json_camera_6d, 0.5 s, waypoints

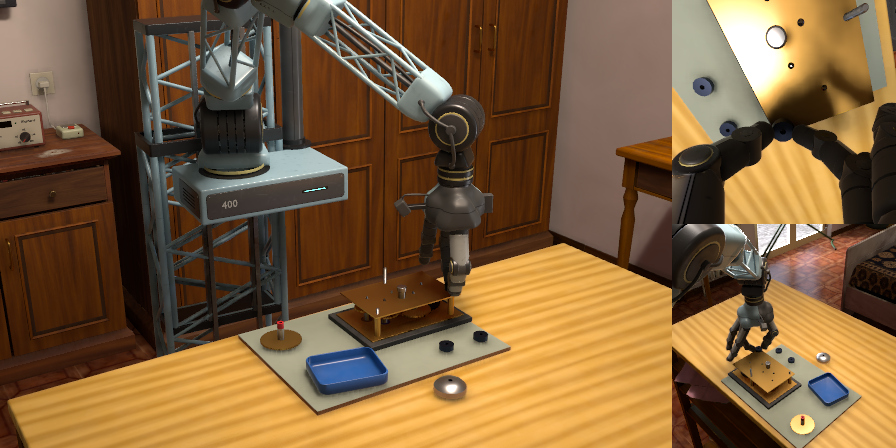R 203 94 1475, 2 93 36, -8 -36 93, 18, tips 0 -22 176, 30 102 174, 0 19 178, -30 94 176. Camera 699, -1 -94 -35
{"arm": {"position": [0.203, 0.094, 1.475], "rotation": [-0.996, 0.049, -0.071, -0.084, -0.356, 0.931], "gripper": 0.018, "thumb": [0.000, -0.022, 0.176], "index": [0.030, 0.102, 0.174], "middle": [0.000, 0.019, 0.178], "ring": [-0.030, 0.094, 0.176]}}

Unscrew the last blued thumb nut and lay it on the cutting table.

{"arm": {"position": [0.202, 0.094, 1.475], "rotation": [-0.925, 0.160, -0.345, -0.379, -0.327, 0.865], "gripper": 0.002, "thumb": [0.000, -0.015, 0.172], "index": [0.030, 0.108, 0.170], "middle": [0.000, 0.005, 0.173], "ring": [-0.030, 0.094, 0.176]}}
